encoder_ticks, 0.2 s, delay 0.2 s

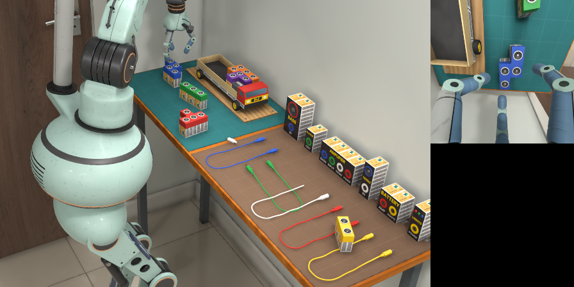R joints -45 39 90 -8 45 -104, 383 394 110, 1 0 -100, -90 44 -1, 71, tips 0 -32 146, 57 33 147, -28 16 146. Torso joints 287. Base. Camera -560 -1417 1104, 44 70 -56, 86 -50 4
1538,2489,3076,1962,2563,866,71,0,-32,146,57,33,147,-28,16,146,287,0,0,2048

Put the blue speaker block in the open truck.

1527,2512,3076,1966,2538,864,71,0,-33,146,57,33,147,-28,16,147,287,0,0,2048
